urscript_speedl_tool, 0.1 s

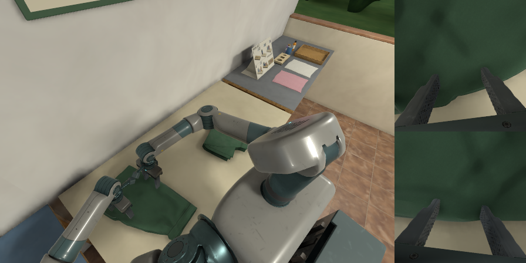R -194 903 423, -4 100 -4, -82 0 58, 71. L -297 908 277, 0 100 -1, 81 -1 -58, 72. Base. Camera 955, 4 75 66, 100 -5 0

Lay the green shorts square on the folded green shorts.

speedl(in_tool([-0.006, 0.007, 0.024, 0.00, 0.00, 0.00]), a=5) # right
rq_move(114) # right
speedl(in_tool([0.002, -0.003, 0.023, 0.00, 0.00, 0.00]), a=5) # left
rq_move(112) # left
set_base([0.000, 0.000, 0.00])
